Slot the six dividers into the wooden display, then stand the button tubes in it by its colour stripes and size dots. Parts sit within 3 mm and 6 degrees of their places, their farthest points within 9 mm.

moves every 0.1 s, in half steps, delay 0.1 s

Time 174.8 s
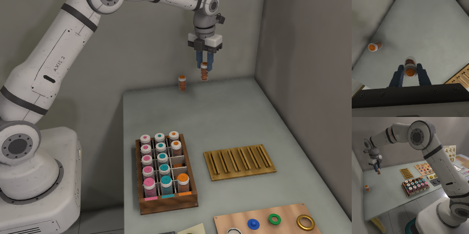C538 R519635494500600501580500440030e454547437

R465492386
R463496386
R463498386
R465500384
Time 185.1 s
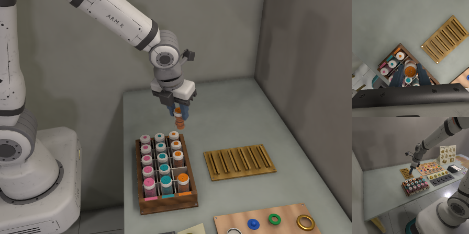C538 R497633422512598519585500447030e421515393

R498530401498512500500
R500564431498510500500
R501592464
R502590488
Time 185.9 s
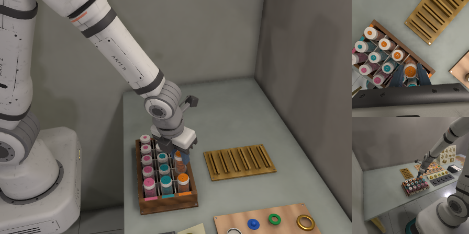C538 R497653401513598517580500440030e435520389

hold
hold
R500520500
R500540500
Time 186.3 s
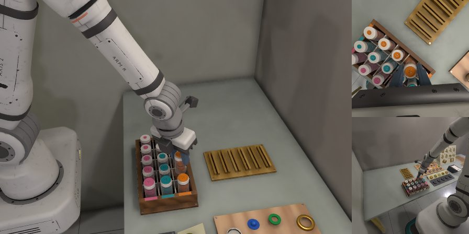C538 R497653401513598517580499440030e435520389

R500550498
R500542498
R498528498
R500516500
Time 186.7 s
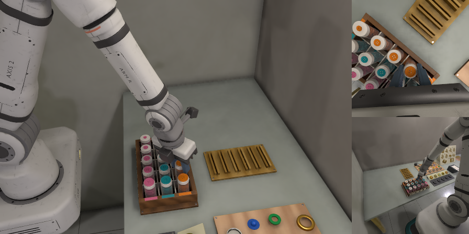C538 R497662401513598517580500440030e442523389

R500508502
R500504502500500500510
R500502500500500500509
hold
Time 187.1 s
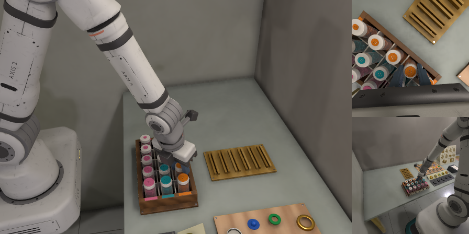C538 R497664401513598517580500440034e445524389

hold
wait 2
R500482500
R500460500
R498430500
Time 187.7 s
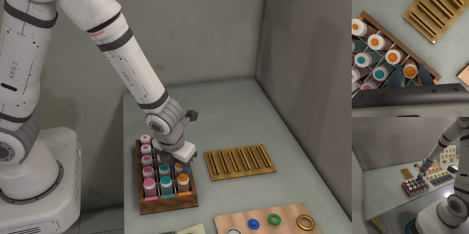C538 R497663401513598517580500440039e444524389

R498410500
R500396500
R500398500
R500418500
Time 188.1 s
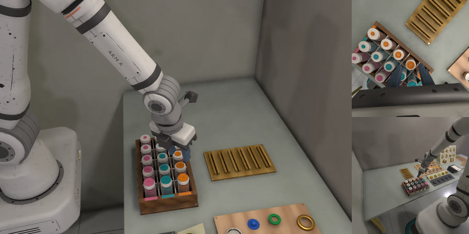C538 R496646401513598517580499440039e429517388

R500444500
R500472500
hold
hold
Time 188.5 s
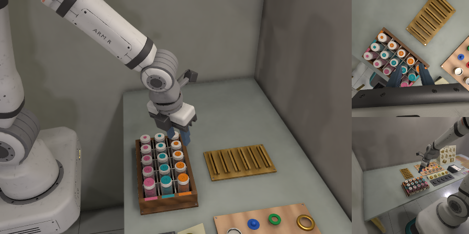C538 R497634401513598516580499440039e419515388

hold
hold
hold
hold
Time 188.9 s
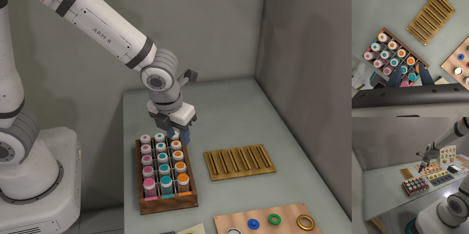C538 R496634401513598517580500440039e419515388

hold
hold
hold
hold
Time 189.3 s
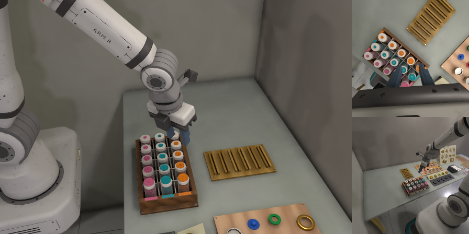C538 R496634401513598517580500440039e419515388

done
